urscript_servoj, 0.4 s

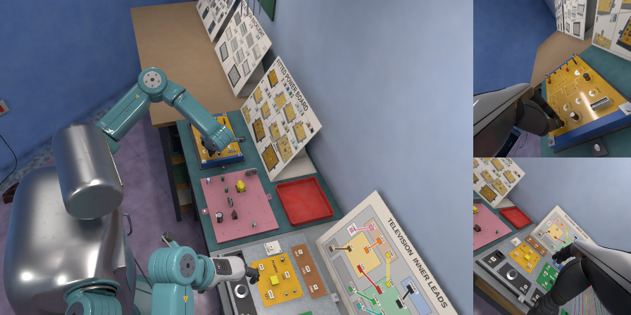R joints 137 65 -73 130 98 -102 65, 402 -253 1120, 0 0 -100, 100 0 0, 96, tips 15 -12 123, 21 106 124, 4 106 125. L joints 131 38 -127 103 94 -105 160, 493 326 908, 0 5 -100, 26 -96 -5, 0, tips 14 -41 124, 17 -52 126, 6 -44 69. Torso joints 196. Base. Camera 317 -536 1916, 20 61 -76, 96 -28 3
servoj([2.3876, 1.1387, -1.2731, 2.2707, 1.7087, -1.7717, 1.1412]) # right
rq_move(0) # right
set_thumb([0.015, -0.012, 0.123]) # right
set_index([0.021, 0.106, 0.124]) # right
set_middle([0.004, 0.106, 0.125]) # right
servoj([2.2826, 0.6663, -2.2129, 1.7957, 1.6441, -1.8360, 2.8005]) # left
rq_move(255) # left
set_thumb([0.014, -0.041, 0.124]) # left
set_index([0.017, -0.052, 0.126]) # left
set_middle([0.006, -0.044, 0.069]) # left
set_torso([0.196])
set_base([0.000, 0.000, 0.0000])

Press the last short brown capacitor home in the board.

servoj([2.3905, 1.1341, -1.2721, 2.2661, 1.7101, -1.7745, 1.1413]) # right
servoj([2.2814, 0.6686, -2.2136, 1.7952, 1.6473, -1.8356, 2.7940]) # left
rq_move(254) # left
set_thumb([0.016, -0.051, 0.120]) # left
set_index([0.018, -0.040, 0.121]) # left
set_middle([0.006, -0.044, 0.065]) # left
set_torso([0.195])
set_base([0.000, 0.000, -0.0001])
